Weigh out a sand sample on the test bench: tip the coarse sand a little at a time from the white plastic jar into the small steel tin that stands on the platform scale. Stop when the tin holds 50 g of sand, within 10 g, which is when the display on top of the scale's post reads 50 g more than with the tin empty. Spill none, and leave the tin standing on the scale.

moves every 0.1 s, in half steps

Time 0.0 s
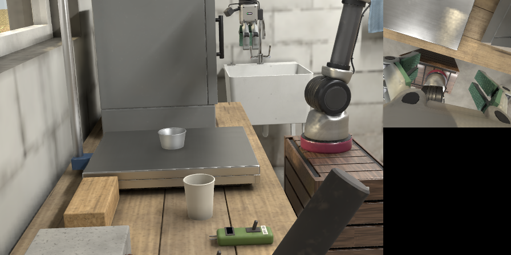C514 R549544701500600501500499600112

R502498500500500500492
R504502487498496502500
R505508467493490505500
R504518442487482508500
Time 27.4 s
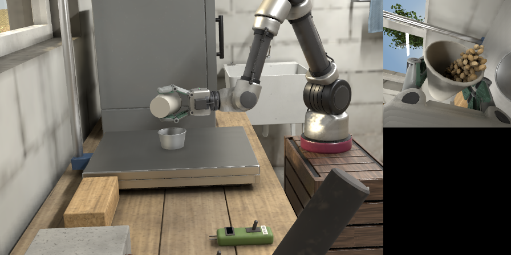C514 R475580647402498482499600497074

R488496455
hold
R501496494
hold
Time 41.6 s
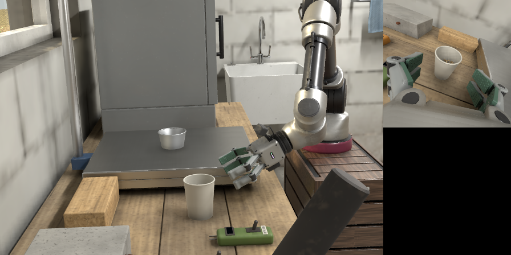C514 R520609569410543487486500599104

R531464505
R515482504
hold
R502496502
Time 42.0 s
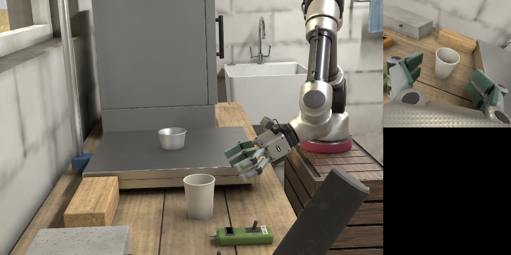C514 R523606570410543487486500599104

hold
hold
hold
hold
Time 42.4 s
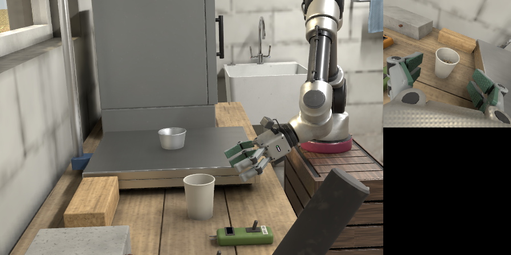C514 R523606570410543487486500599104

hold
hold
hold
hold
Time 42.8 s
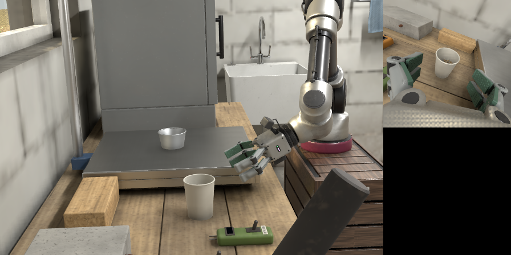C514 R523606570410543487486500599104

done
